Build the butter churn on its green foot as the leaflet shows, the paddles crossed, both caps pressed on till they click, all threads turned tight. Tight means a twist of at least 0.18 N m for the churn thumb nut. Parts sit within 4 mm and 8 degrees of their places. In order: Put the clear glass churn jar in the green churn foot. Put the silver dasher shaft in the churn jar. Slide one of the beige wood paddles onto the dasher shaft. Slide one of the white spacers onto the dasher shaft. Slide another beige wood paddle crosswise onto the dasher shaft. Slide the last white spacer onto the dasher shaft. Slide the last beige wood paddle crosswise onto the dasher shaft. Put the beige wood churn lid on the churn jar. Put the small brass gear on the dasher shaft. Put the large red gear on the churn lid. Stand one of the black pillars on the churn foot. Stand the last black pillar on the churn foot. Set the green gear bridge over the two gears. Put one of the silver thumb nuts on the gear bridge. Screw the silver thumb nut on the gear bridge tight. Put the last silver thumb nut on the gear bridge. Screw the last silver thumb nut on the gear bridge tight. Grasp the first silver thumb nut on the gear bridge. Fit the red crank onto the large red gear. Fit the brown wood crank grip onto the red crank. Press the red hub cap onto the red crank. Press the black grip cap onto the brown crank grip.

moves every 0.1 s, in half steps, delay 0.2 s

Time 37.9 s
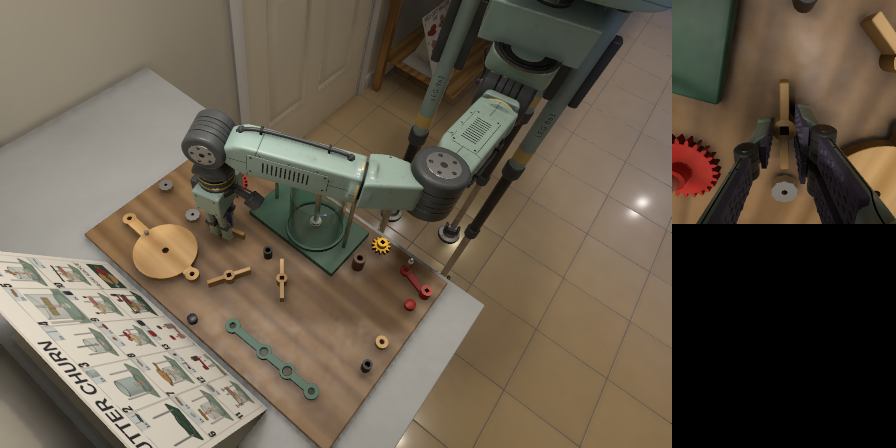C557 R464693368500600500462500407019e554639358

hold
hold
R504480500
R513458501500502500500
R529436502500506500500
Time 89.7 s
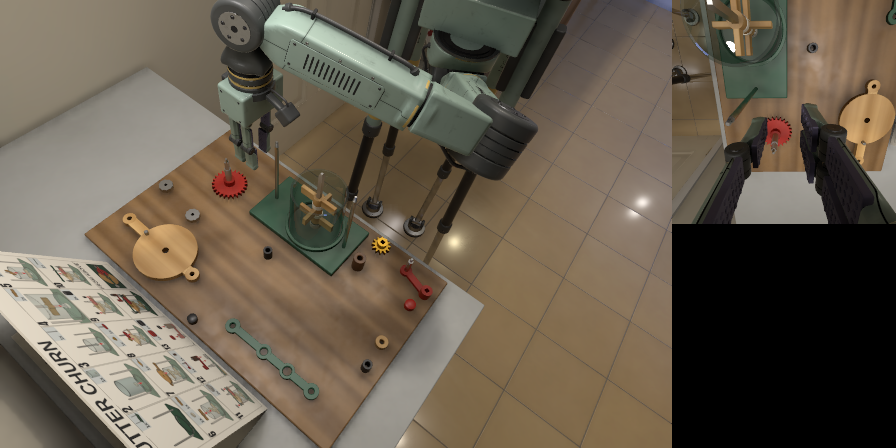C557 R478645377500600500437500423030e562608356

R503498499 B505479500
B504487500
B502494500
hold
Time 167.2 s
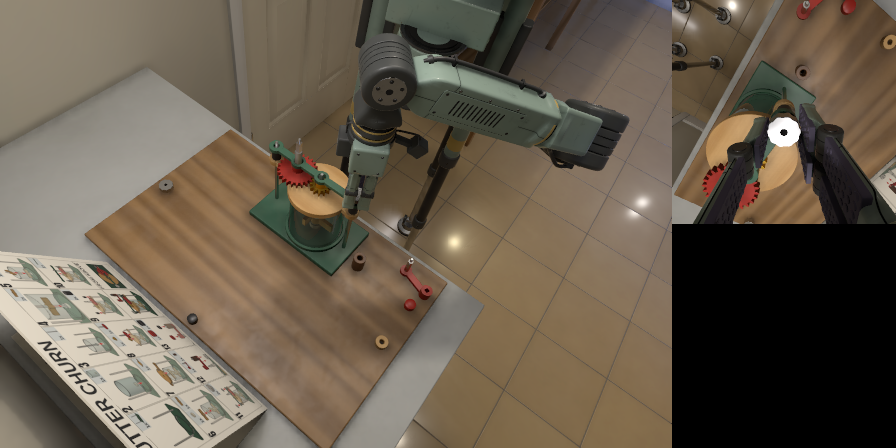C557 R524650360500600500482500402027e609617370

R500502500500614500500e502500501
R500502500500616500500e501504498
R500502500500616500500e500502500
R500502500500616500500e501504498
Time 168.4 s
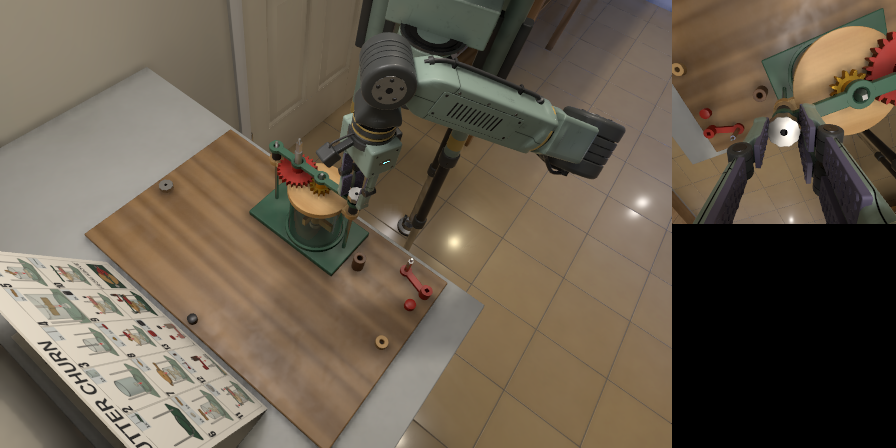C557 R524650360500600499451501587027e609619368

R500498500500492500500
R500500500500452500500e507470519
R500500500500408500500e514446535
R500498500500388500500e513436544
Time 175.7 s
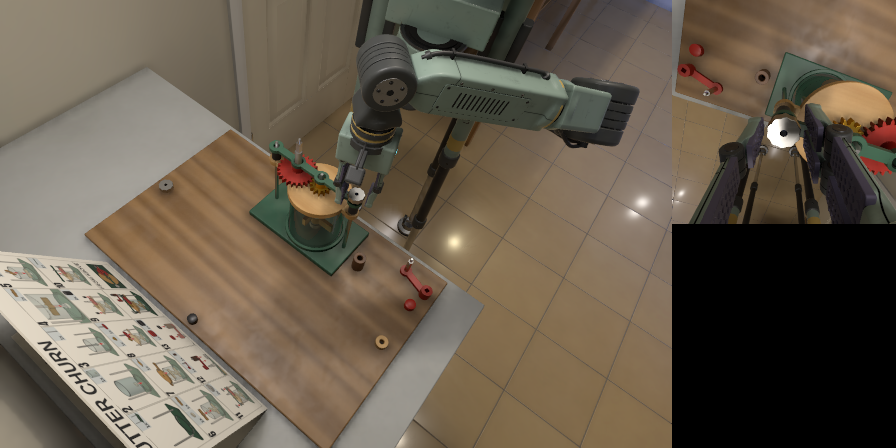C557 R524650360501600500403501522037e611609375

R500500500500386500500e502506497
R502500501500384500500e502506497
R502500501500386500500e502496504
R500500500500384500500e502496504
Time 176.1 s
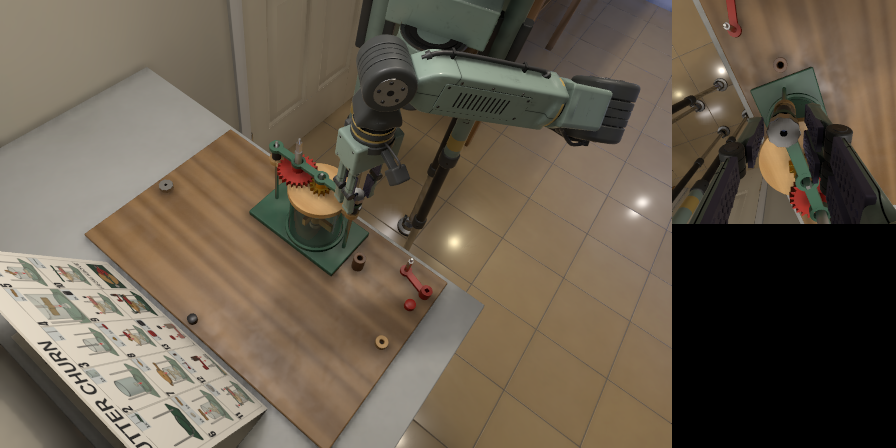C557 R524650360500600500420500440037e611609375

R500500500500386500500e499504497
R500500500500386500500e499510494
R500500500500384500500e501498503
R500500500500384500500e501496503
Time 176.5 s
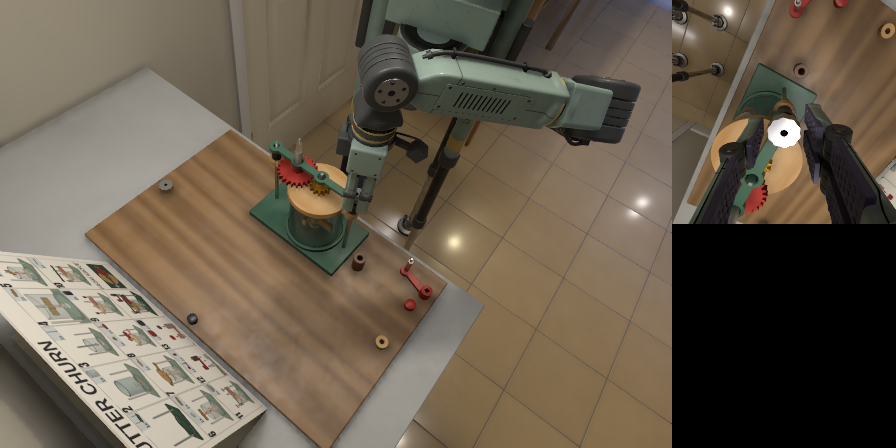C557 R524650360500600500482500402037e611609375

R500500500500384500500e500500500
R499500502500386500500e500506496
R499500502500386500500e500500500
R500500500500382500500e500500500
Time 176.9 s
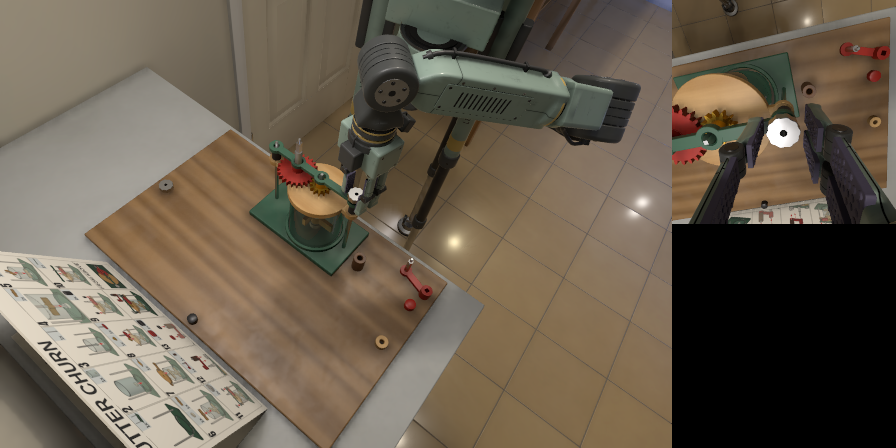C557 R524650361500600500571500429037e611609376

R500500500500382500500e500502500
R500500500500384500500e502498501
R500500500500386500500e502498501
R500500500500386500500e501504498
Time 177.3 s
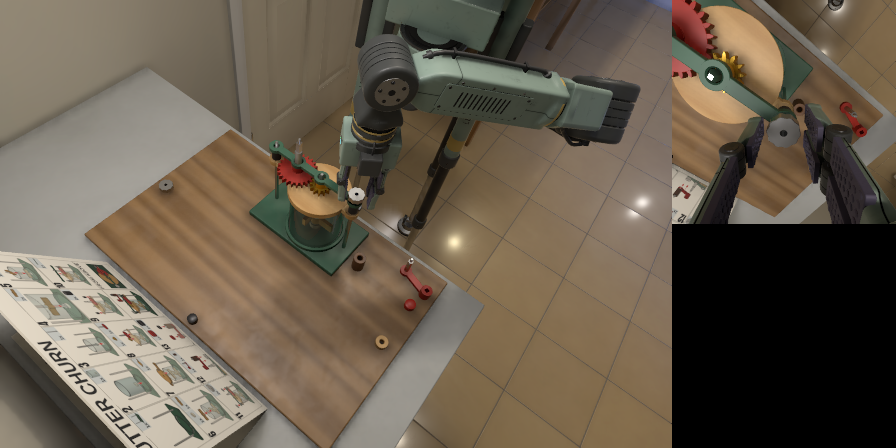C557 R524650361500600500600500509037e611609375

R498500499500386500500e501498503
R498500499500384500500e502488508
R500500500500392500481
R500500500500434500500
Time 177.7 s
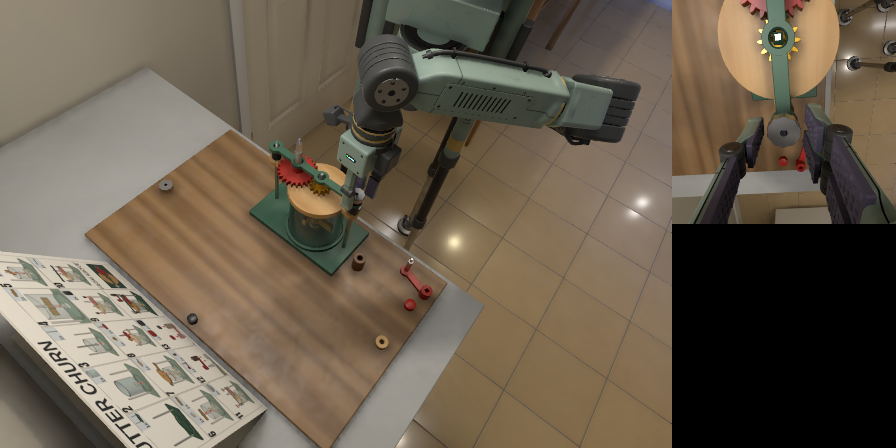C557 R524650361500600500558500581037e611608376

R500500500500476500500
hold
hold
hold
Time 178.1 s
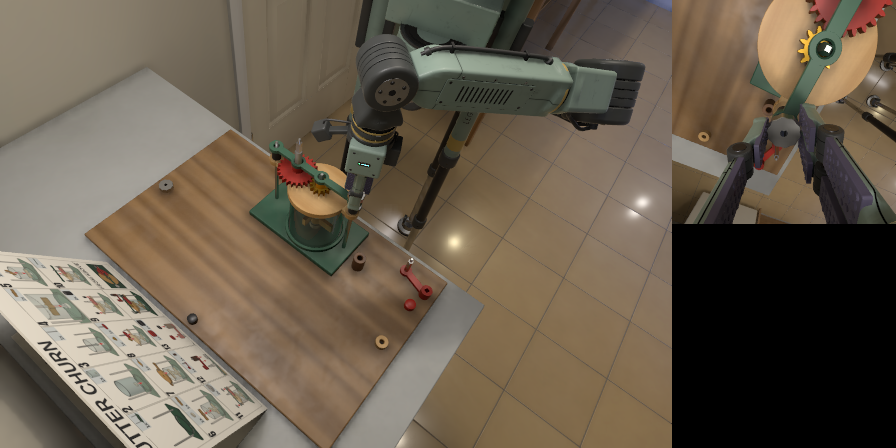C557 R524650361500600500521500598027e611603379

hold
hold
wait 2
R500500500500548500500
R502500501500596500500
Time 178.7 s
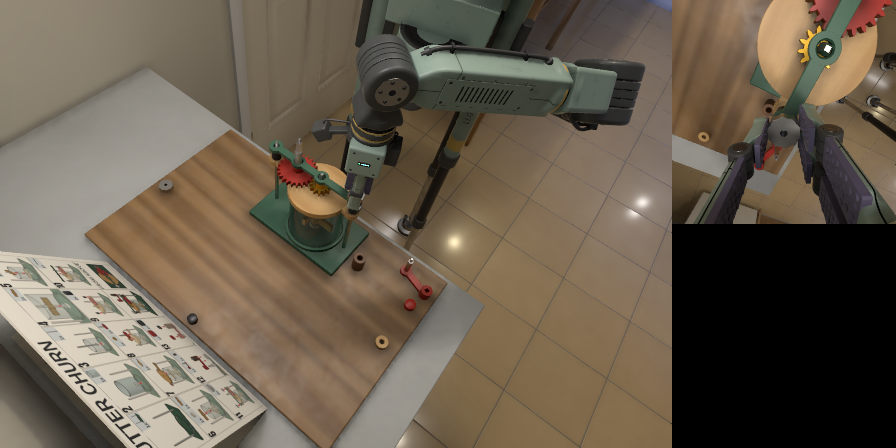C557 R524650361500600500521500598027e611604379

R502500501500614500500
R502500501500616500500e491558461
R500500500500614500500e494530480
R500500500500616500500e499508494
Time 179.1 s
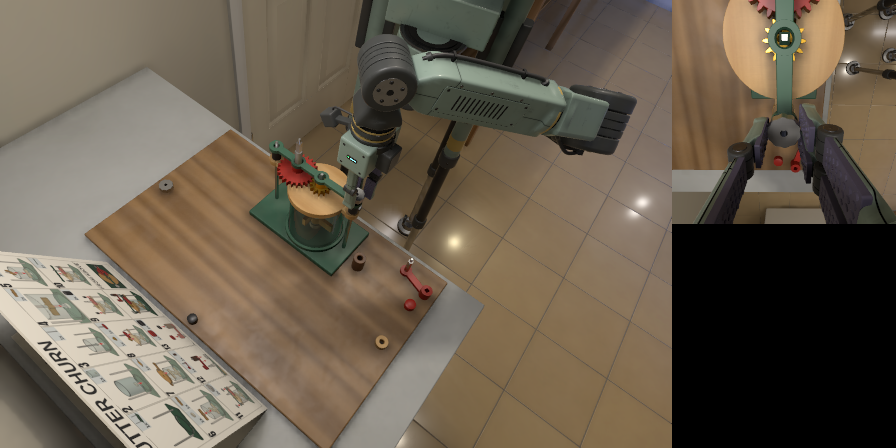C557 R524650361500600500570500571026e610614372

R500500500500616500500e502496504
R500500500502616501500e502502501
R500500500500618500500e500502500
R500500500500618500500e500500500
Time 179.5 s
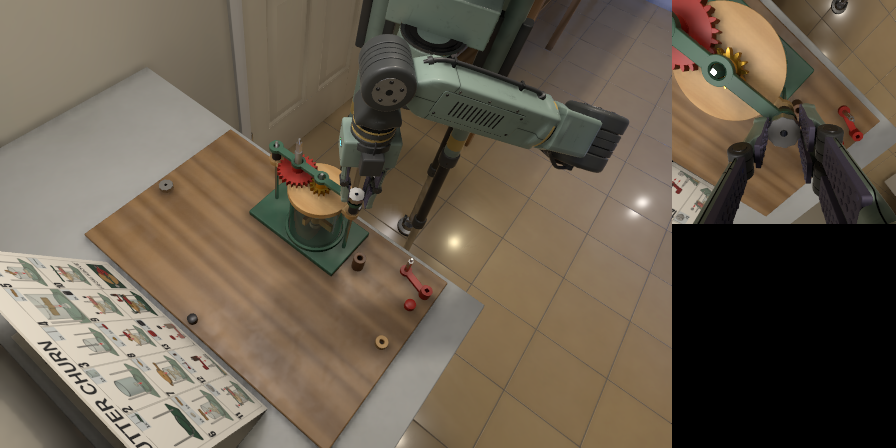C557 R524650361500600500600500494026e609617370

R500500500500614500500e502498501
R500500500500614500500e501494503
R500500500500614500500e499504497
R500500500500616500500e499504497
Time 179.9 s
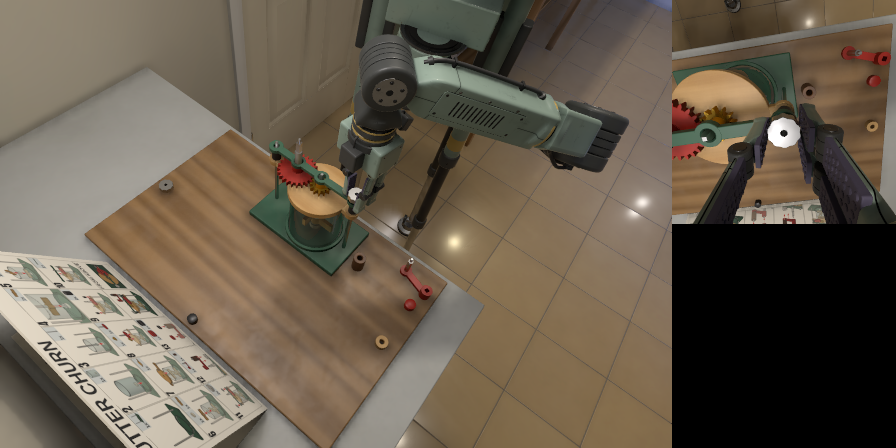C557 R524650361500600500559500419026e610617370

R500500500500618500500e499496502
R500500500500616500500e501496503
R500500500500614500500e499496502
R500500500500616500500e497502498
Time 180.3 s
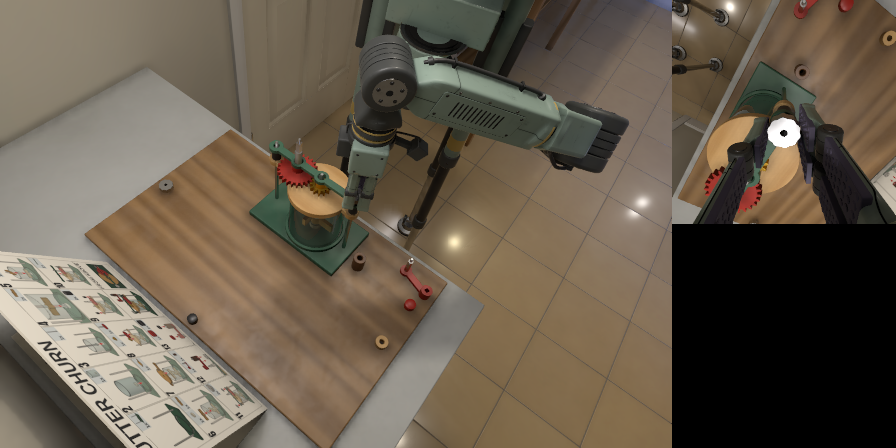C557 R524650360500600500478500403026e610617370

R500500500500618500500e498502499
R500500500500614500500e498502499
R500500500500616500500e500500500
R500500500500614500500e499504497
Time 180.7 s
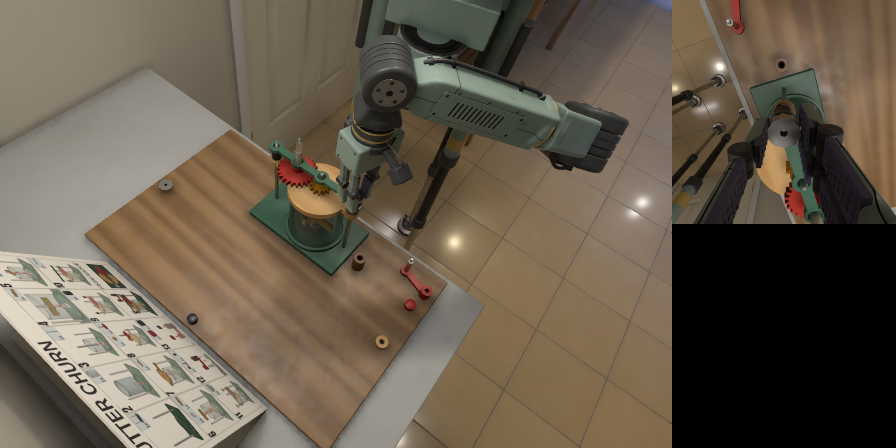C557 R524650360500600500412500453026e609617369

R499500502500616500500e500500500
R499500502500616500500e502494504
R499500502500614500500e497510493
R500500500500610500510e497510493
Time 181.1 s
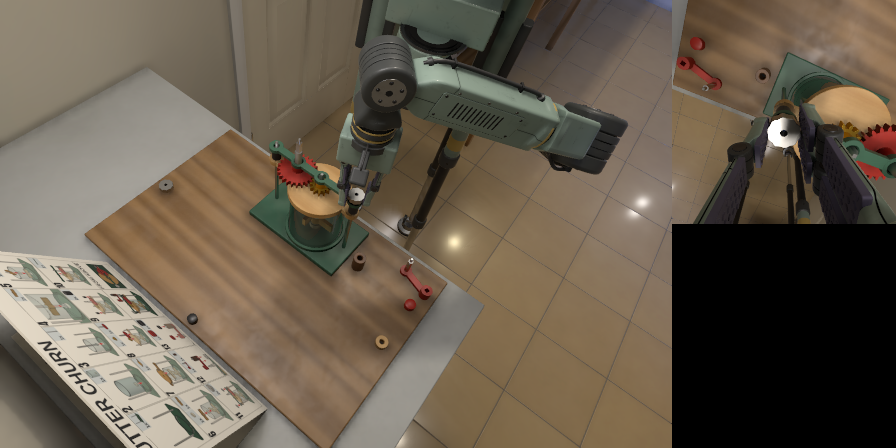C557 R524650360500600500407500537026e609618369

R500500500500570500500e500500500
R500500500500526500500
hold
R500500500500492500500
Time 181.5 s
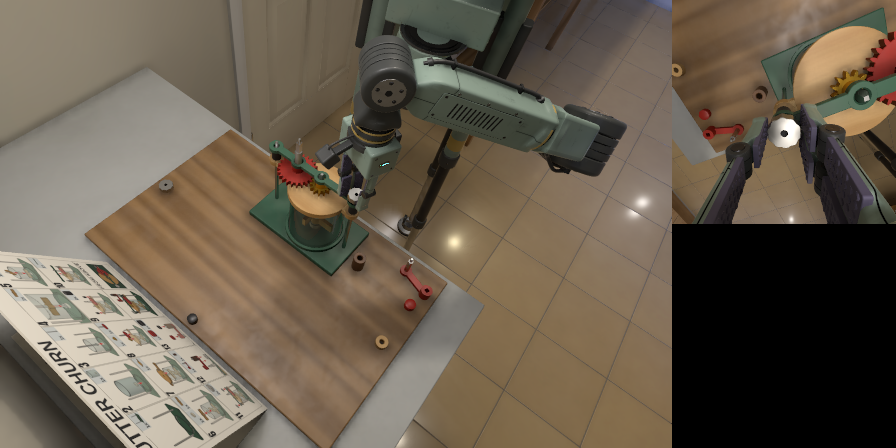C557 R524650360500600500454500589031e609618369

R500500500500452500500e507472519
R500500500500408500500e513446536
R500500500500386500500
R502500501500384500500e506466525
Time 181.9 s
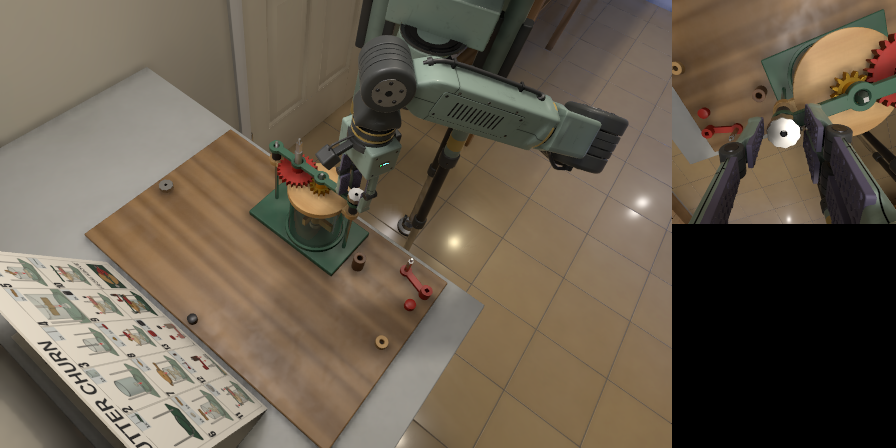C557 R524650360500600500443500583037e610616370

R501500498500386500500e501494506
R501500498500384500500e500508496
R500500500500384500500e501502498
R500500500500386500500e501498503
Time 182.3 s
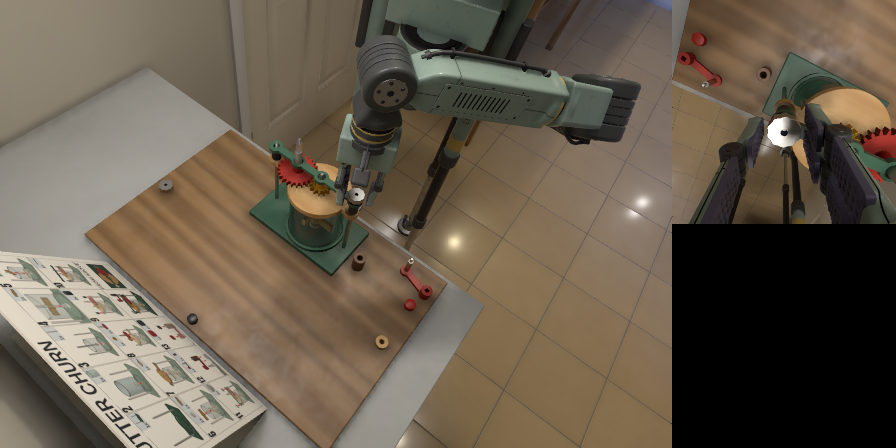C557 R524650361500600500403500523037e611608376

R500500500500386500500e500500500
R500500500500384500500e501502498
R500498500500384500500e500500500
R502500501500384500500e499506497
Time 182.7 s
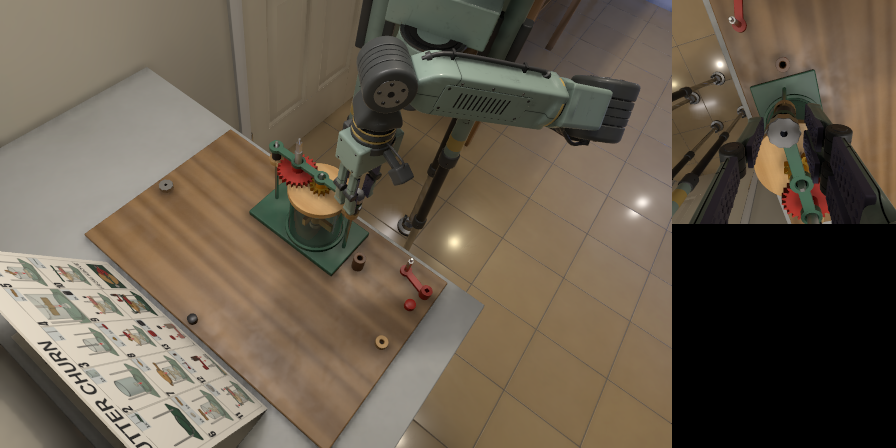C557 R524650360500600500419500441037e611609375

R502500501500384500500e499506497
R500500500500384500500e501496503
R499500502500384500500e501494503
R499500502500384500500e499502497
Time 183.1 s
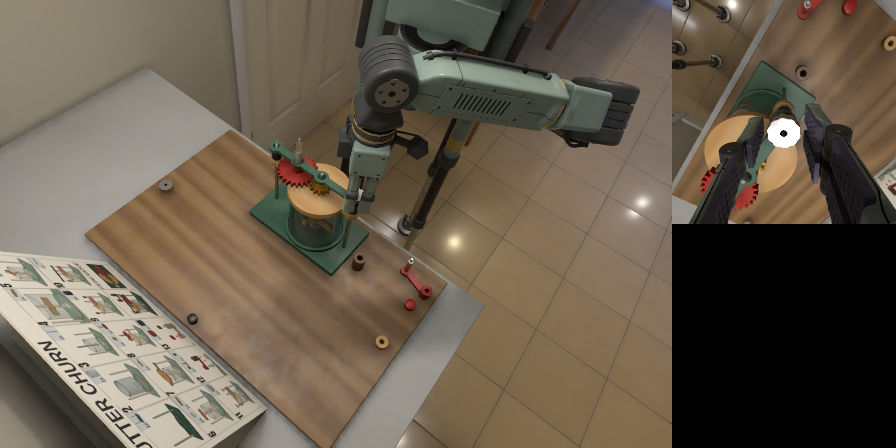C557 R524650360500600500503500400037e611609375

R500500500500386500500e500500500
R500500500500384500500e501498503
R500500500500386500500e500500500
R500500500500382500500e500502500
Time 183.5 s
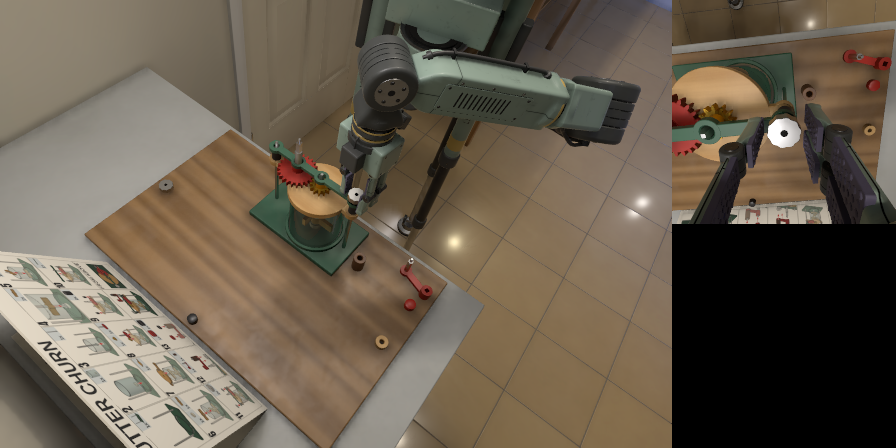C557 R524650361500600500578500438037e611609375

R498500499500384500500e500500500
R500500500500384500500e501502498
R500500500500386500500e502504497
R500500500500386500500e501494506
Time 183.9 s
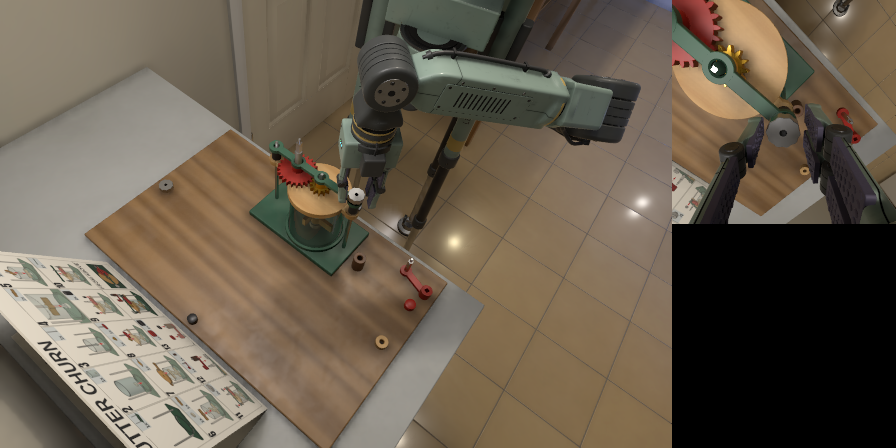C557 R524650361500600500598500519037e611608376

R498500499500384500500e502490508
R500500500500394500481e503482514
R500500500500432500500
hold
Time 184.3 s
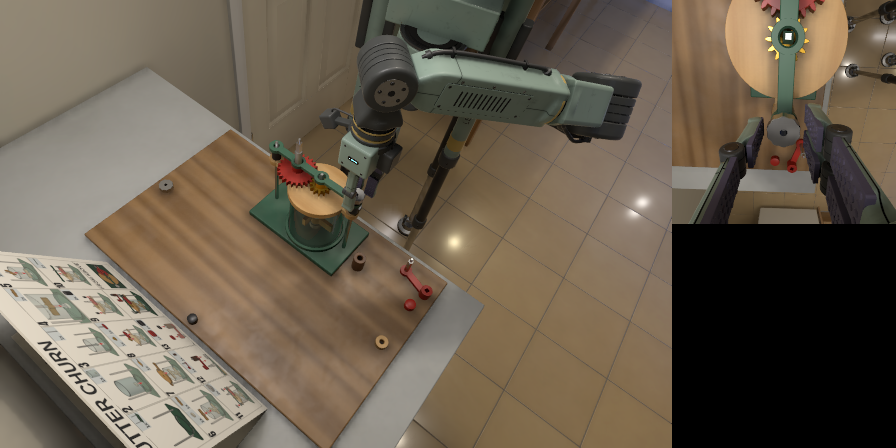C557 R524650361500600500550500587037e611607376

R500500500499496502500
hold
R500500500
hold
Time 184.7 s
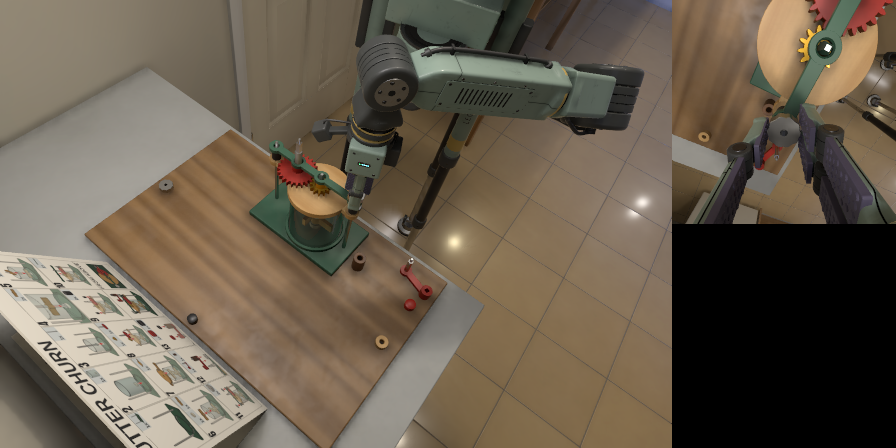C557 R524650361500600500521500598027e611605378

hold
hold
hold
R500500500500548500500
R500500500500596500500
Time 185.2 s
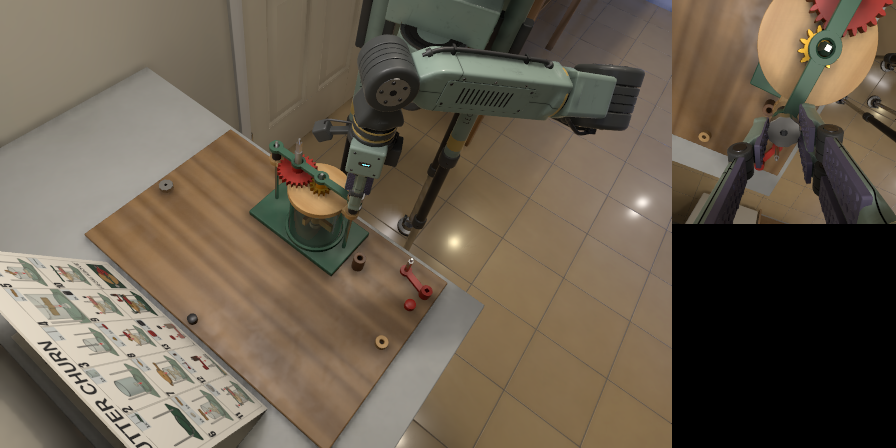C557 R524650361499600500521500598027e612605378

R500500500500614500500
R500500500500614500500e490542470
R500500500500616500500e495512492
R500500500500616500500e498506496
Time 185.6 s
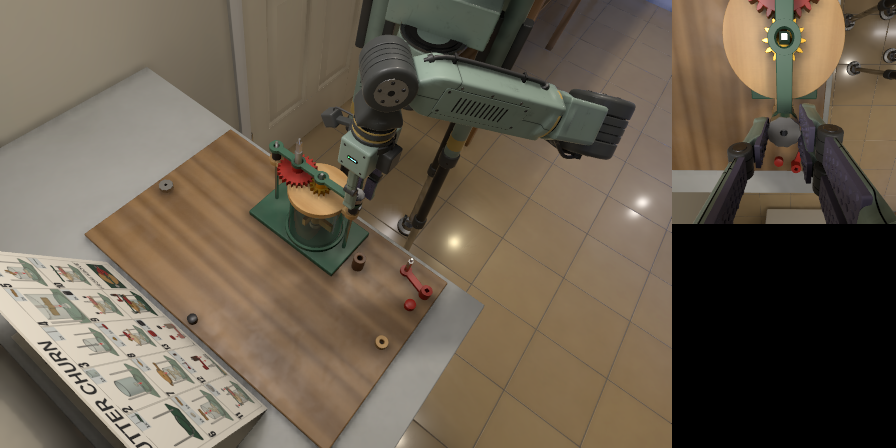C557 R524650361499600500571500571026e610615371

R500500500500616500500e499504497
R500500500500618500500e498500499
R500500500500616500500e497496501
R500500500500616500500e499504497
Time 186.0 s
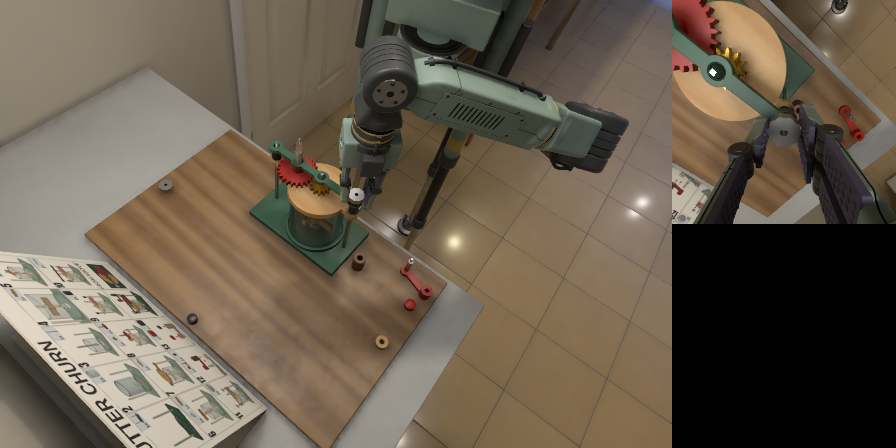C557 R524650361500600500600500493026e610618369

R500500500500614500500e499502497
R500500500500616500500e501494503
R500500500500614500500e501496503
R500500500500614500500e500500500
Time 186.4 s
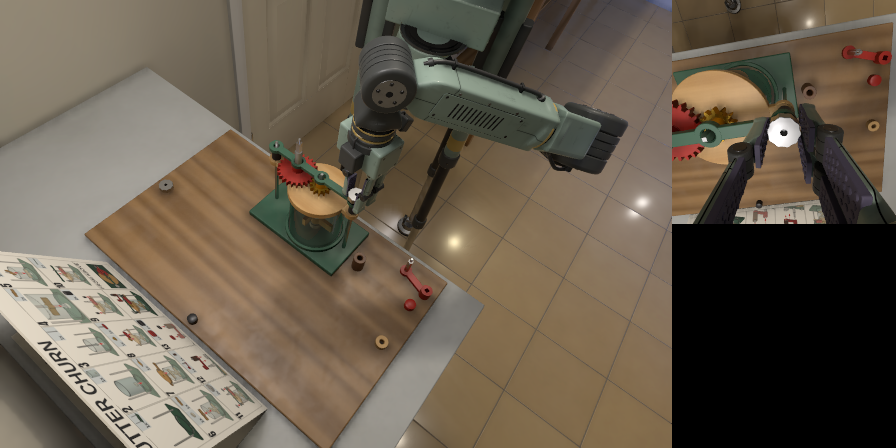C557 R524650360500600500559500419026e609618369

R500500500500616500500e499504497
R500500500500614500500e500500500
R500500500500614500500e502494504
R500500500500616500500e502500501
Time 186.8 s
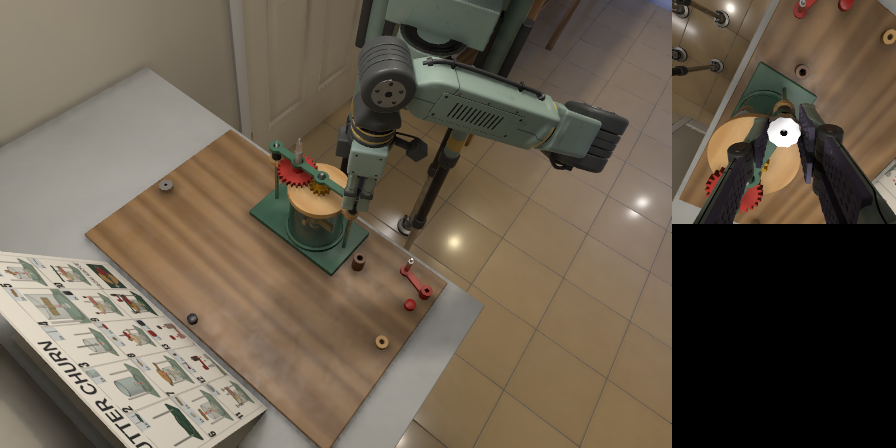C557 R524650360500600500476500403026e609617369

R500500500500618500500e500502500
R500500500500614500500e502500501
R500500500500614500500e502498501
R500500500500616500500e499504497
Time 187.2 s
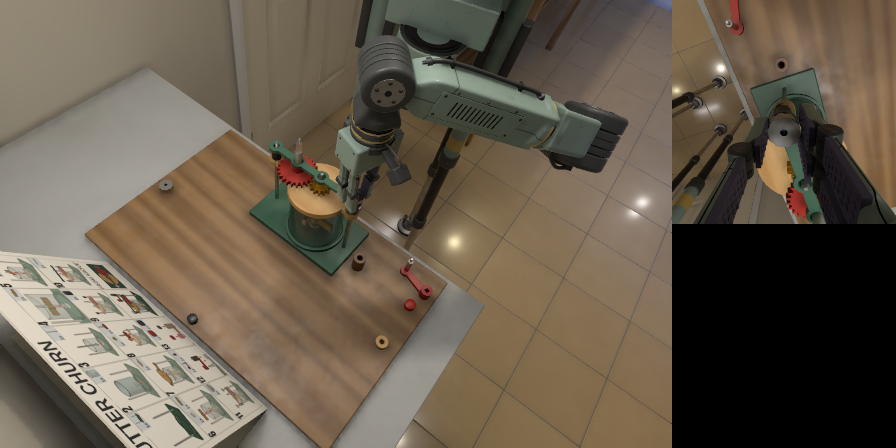C557 R524650360500600500411500455026e609617369

R500500500500618500500e499504497
R500500500500618500500e500500500
R500500500500614500500e499506497
R500500500500606500510e497512493
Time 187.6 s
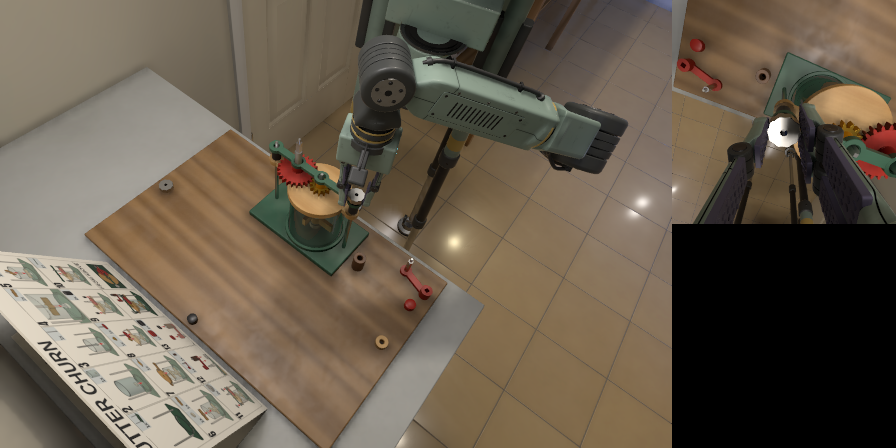C557 R524650360500600499408500539026e609618369

R500500500500568500500
R500500500500524500500
hold
R500500500500492500500e501490506
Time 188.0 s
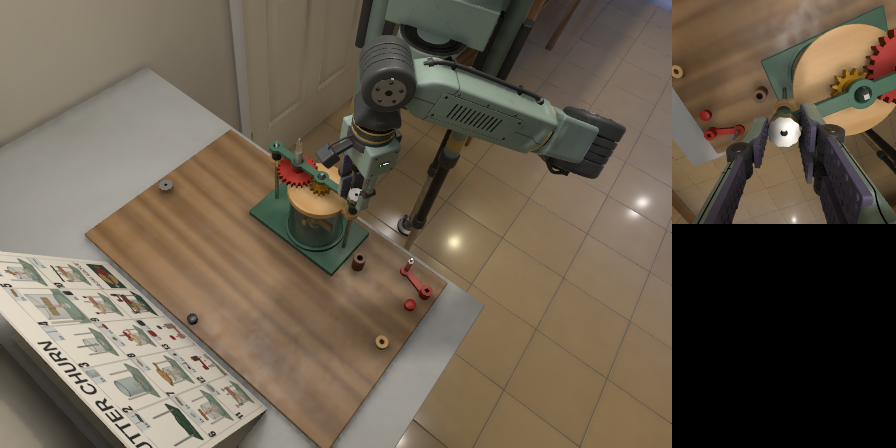C557 R524650360500600499455500589031e609620368

R500500500500450500500e508466521
R500500500500408500500e513446536
R500500500500386500500e512434545
R500500500500382500500e506460528
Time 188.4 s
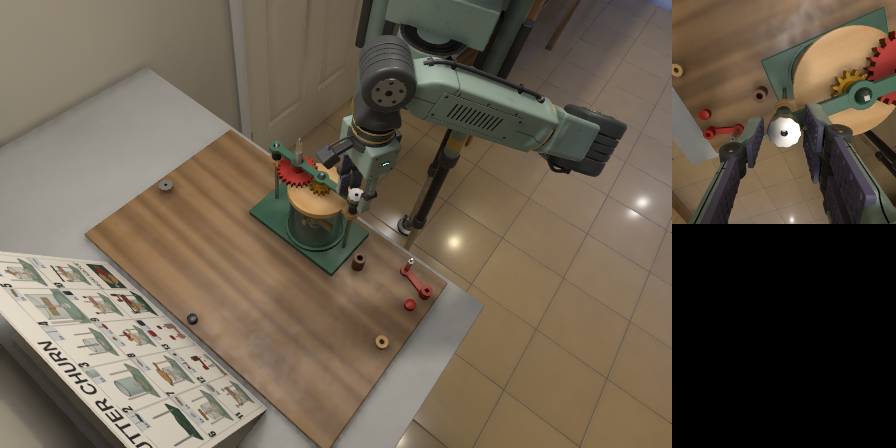C557 R524651360500600499445500583037e610617370

R501498498500382500500e503490507
R501500498502384501500e502506497
R500500500500382500500e502496504
R499500502500382500500e501494506
